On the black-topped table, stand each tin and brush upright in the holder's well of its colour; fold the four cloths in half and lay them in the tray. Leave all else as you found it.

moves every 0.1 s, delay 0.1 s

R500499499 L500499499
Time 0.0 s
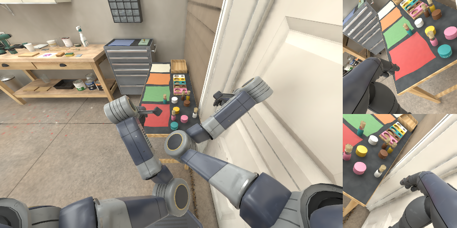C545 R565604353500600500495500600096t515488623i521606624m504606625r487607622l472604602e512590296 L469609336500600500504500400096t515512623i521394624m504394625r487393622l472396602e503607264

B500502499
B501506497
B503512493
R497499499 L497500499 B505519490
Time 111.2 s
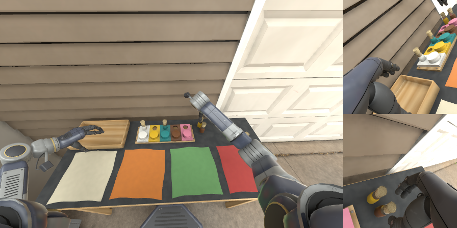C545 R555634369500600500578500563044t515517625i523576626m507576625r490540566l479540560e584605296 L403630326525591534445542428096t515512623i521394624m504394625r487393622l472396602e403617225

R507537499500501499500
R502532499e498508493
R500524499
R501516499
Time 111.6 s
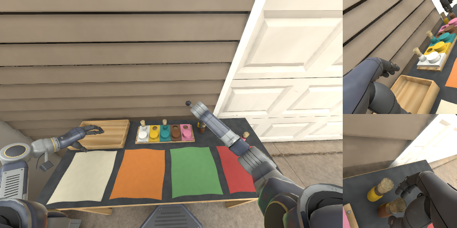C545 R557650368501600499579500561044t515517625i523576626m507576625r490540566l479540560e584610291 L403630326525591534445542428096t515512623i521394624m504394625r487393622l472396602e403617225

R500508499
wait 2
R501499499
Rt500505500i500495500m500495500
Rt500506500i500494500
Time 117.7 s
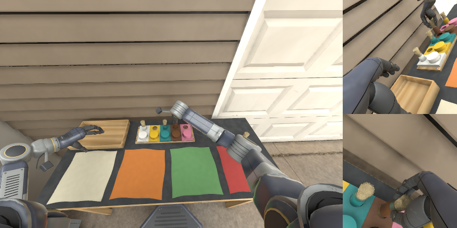C545 R510644372500600500504500600019t515529624i524562625m506563625r490543556l478542551e573604301 L403630326526591534445542428096t515512623i521394624m504394625r487393622l472396602e403617225

hold
hold
R501500499
R501502499
R501504498
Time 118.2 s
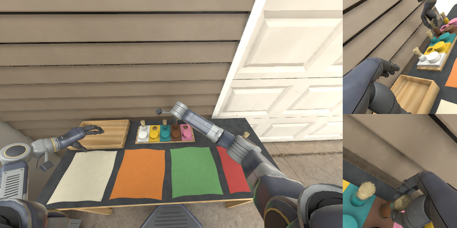C545 R509645372500600500504500600019t515529624i524562625m506563625r490543556l478542551e573605300 L403630326526591534445542428096t515512623i521394624m504394625r487393622l472396602e403617225

R501504498
R501503499
R501503500
R501504499
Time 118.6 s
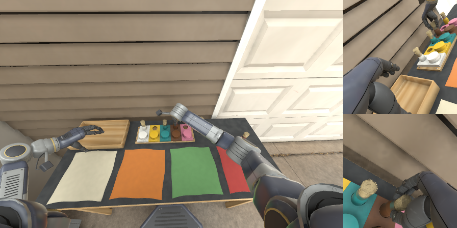C545 R509647372500600500504500600019t515529624i524562625m506563625r490543556l478542551e573606300 L403630326526591534445542428096t515512623i521394624m504394625r487393622l472396602e403617225

R501504499
R501503499
R501503499
R501503499
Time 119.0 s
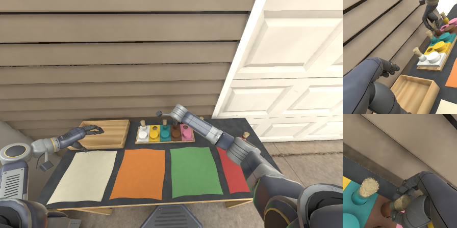C545 R509649372500600500504500600019t515529624i524562625m506563625r490543556l478542551e573606299 L403630326526591534445542428096t515512623i521394624m504394625r487393622l472396602e403617225

R501503499
R501503499
hold
hold
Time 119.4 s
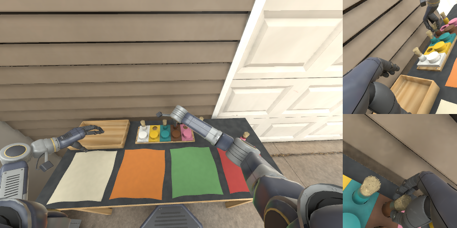C545 R509650372500600500504500600019t515529624i524562625m506563625r490543556l478542551e573607299 L403630326526591534445542428096t515512623i521394624m504394625r487393622l472396602e403617225

Rt501510497i499494498m500496498
Rt500503499i500498499m500498499
Rt500499500i500501500m500501500
Rt500498500i500503500m500502500
Rt500497500i500504500m500504500
Rt500496500i500504500m500505500
Rt500490500i500512500m500511500r500499504l500499504
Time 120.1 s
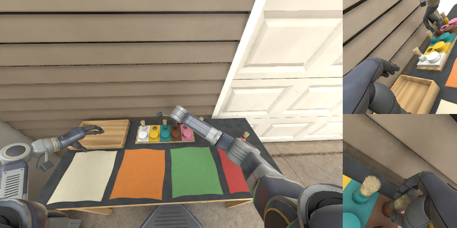C545 R510650372500600500504500600024t515526624i524564625m506565625r490543556l478542551e573607299 L403630326526591534445542428096t515512623i521394624m504394625r487393622l472396602e403617225

Rt500492500l500499503
Rr500498507l501498506
Rr500499504l501499502
Rr500500502l501498503
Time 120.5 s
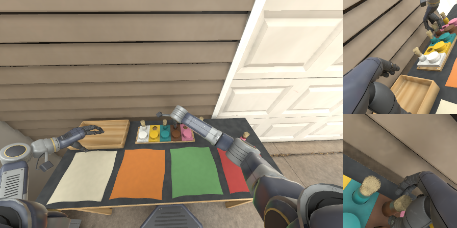C545 R510650372500600500504500600044t514517624i524576625m506576625r490541560l478540554e573607299 L403630326526591534445542428096t515512623i521394624m504394625r487393622l472396602e403617225

Rt501500500r500500502l501499503
Rr500499503
hold
Rr500500502
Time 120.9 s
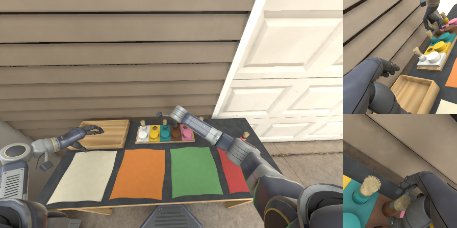C545 R510650372500600500504500600044t515517624i524576625m506576625r490540565l479539559e573607299 L403630326526591534445542428096t515512623i521394624m504394625r487393622l472396602e403617225

R501498499l500501501
R501490499
R501481499
R501472499e502487509
R503466499
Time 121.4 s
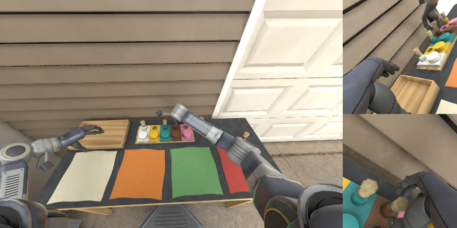C545 R510646372500600500504500600044t515517624i524576625m506576625r490540566l479539560e573606300 L403630326526591534445542428096t515512623i521394624m504394625r487393622l472396602e403617225

R517468502
R532475505
R544486507
R550496508e528500488
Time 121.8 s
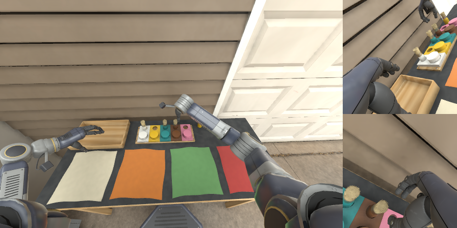C545 R516633373500600500504500600044t515517624i524576625m506576625r490540566l479539560e578601301 L403630326526591534445542428096t515512623i521394624m504394625r487393622l472396602e404617225

R553501509e528500486
R552500509e525500485
R552500508e522501485
R549504508e519501486
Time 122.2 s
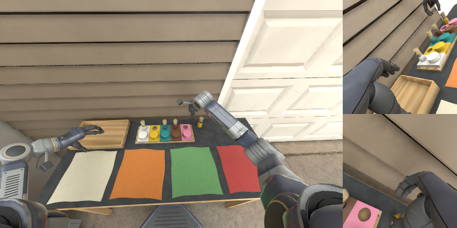C545 R538633377500600500504500600044t515517624i524576625m506576625r490540566l479539560e590602295 L403630326525591534445542428096t515512623i521394624m504394625r487393622l472396602e403617225

R536519505
R522534503
R510538501
R502533499
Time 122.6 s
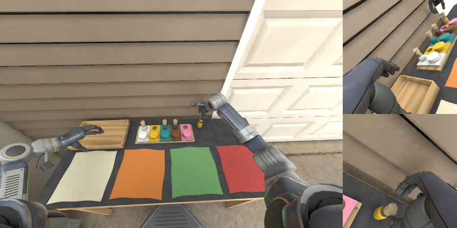C545 R554641381500600500504500600044t515517624i524576625m506576625r490540566l479539560e595605289 L403630326525591534445542428096t515512623i521394624m504394625r487393622l472396602e403617225

R500525498
R500517499
R500508499
hold
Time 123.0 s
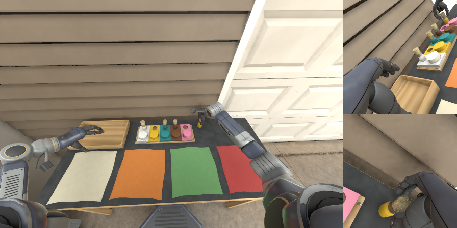C545 R555652381500600500504500600044t515517624i524576625m506576625r490540566l479539560e593609286 L403630326525591534445542428096t515512623i521394624m504394625r487393622l472396602e403617225

R500499499500500500500
hold
Rt500504500i500496500m500496500
Rt500505500i500495500
Rm500496500
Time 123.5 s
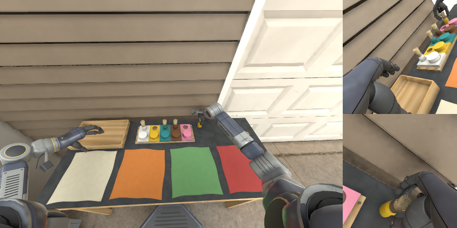C545 R555653380500600500504500600039t515520624i524573625m506573625r490540566l479539560e593610286 L403630326525591534445542428096t515512623i521394624m504394625r487393622l472396602e403617225

Rt500504500i500495500m500496500
Rt500504500i500495500m500496500
Rm500496500
Rt500504500i500495500m500496500
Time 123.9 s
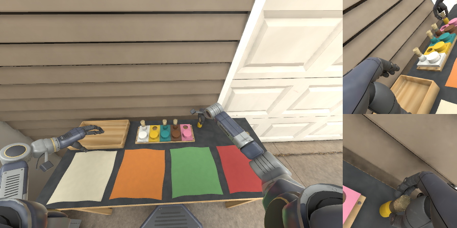C545 R555653380500600500504500600030t515524624i524568625m506569625r490540566l479539560e593609286 L403630326525591534445542428096t515512623i521394624m504394625r487393622l472396602e403617225

Rt499504500i500495500m500496500
Rt499504500i500495500m500496500
Rt500504500i500495500m500496500
Rt500499500i500499500m500496500
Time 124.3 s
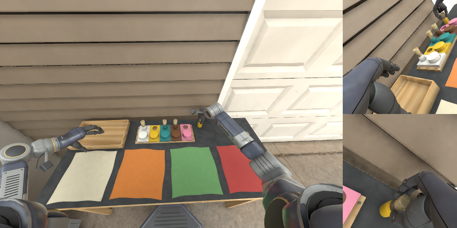C545 R555653380500600500504500600022t515527625i524563625m506565625r490540566l479539560e593609286 L403630326525591534445542428096t515512623i521394624m504394625r487393622l472396602e403617225

Rt500502500i499499500m501500500
Rt501508498i499497499m500499499r500500499l500500499
Rt501515496i499495498m500497498r500500497l500500497
Rt501516496i499493498m499494498l501500497
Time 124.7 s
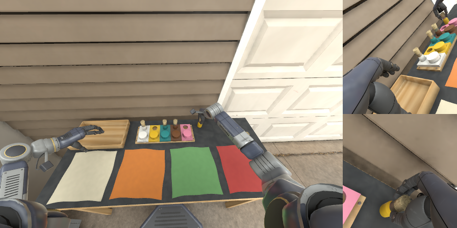C545 R555653380500600500504500600021t515528624i524562626m506564625r490540566l479539559e593609286 L403630326525591534445542428096t515512623i521394624m504394625r487393622l472396602e403617225

Rt501514496r500500497
Ri499492497m500493497r500500497l501501498
Rl500500498
Rr500500497l500500498
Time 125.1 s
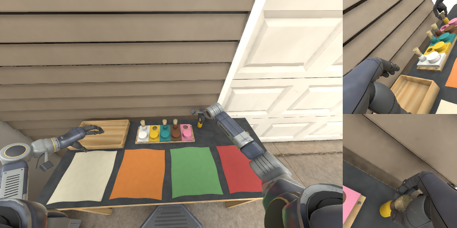C545 R555653380500600500504500600019t515529624i524562625m506564625r490540562l479540556e593609286 L403630326525591534445542428096t515512623i521394624m504394625r487393622l472396602e403617225

Ri498493498r500501497l500500498
hold
Rr500501497l500501498
hold
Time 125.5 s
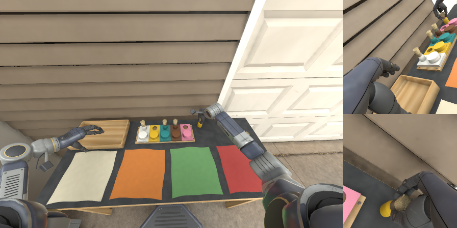C545 R555653380500600500504500600019t515529624i524562625m506563625r490541559l479540554e593610286 L403630326525591534445542428096t515512623i521394624m504394625r487393622l472396602e403617225

hold
Rr500501499l500501498
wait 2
R501491499
R501481499e505491505
R501472499e506487508
